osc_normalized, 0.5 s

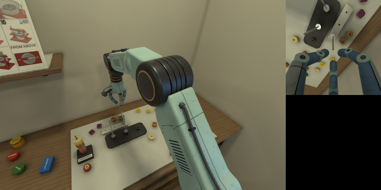R 587 59 228, 0 0 -100, 100 0 0, 24, tips 0 -20 147, 17 10 146, -17 10 146. Base. Camera 47 172 695, 71 -35 -61, -44 -90 0

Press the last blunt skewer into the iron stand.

[0.000, 0.000, -0.343, 0.000, 0.000, 0.000, 0.66, 0.000, 0.000, 0.000, 0.000, 0.000, 0.000, 0.000, 0.000, 0.000, 0.000, 0.000, 0.000]
